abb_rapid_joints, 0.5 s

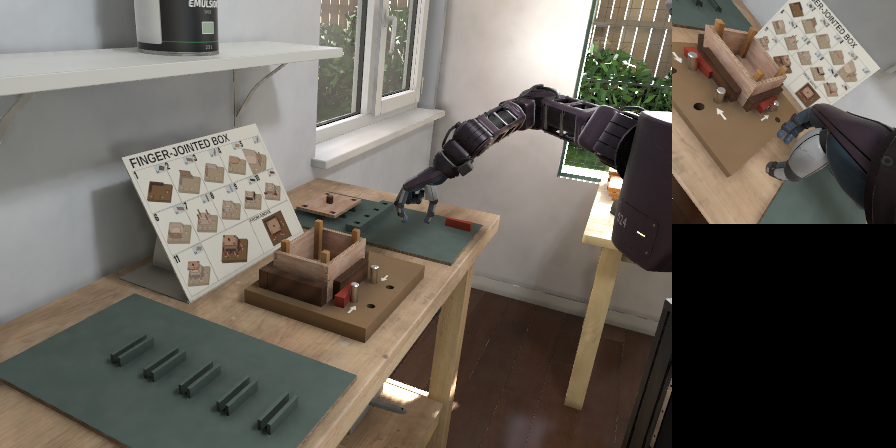R joints 112 84 -121 133 52 -65 72, 417 -295 133, -1 4 -100, 98 -21 -1, 34, tips 12 16 105, 20 63 106, 5 63 105, -8 34 55, -18 33 50. Torso joints 714. Base. Camera 614 817 549, -2 -93 -37, -100 0 5
MoveAbsJ [112.2,83.9,-121.5,132.8,51.5,-64.6,72.0], vmax, fine, tool0;
g_MoveTo 34.3;
Set_thumb [12.4,15.9,104.6];
Set_index [19.6,63.0,105.8];
Set_middle [5.4,62.6,105.4];
Set_ring [-8.0,33.8,55.4];
Set_little [-18.2,33.1,49.7];
Set_torso [714.5];
Set_base [0.0,0.0,0.0];

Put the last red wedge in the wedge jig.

MoveAbsJ [110.8,104.0,-116.6,131.4,51.9,-71.5,71.1], vmax, fine, tool0;
g_MoveTo 34.5;
Set_thumb [12.6,15.5,104.6];
Set_ring [-8.1,33.7,55.4];
Set_little [-17.9,33.1,49.5];
Set_base [-0.1,-0.1,0.0];
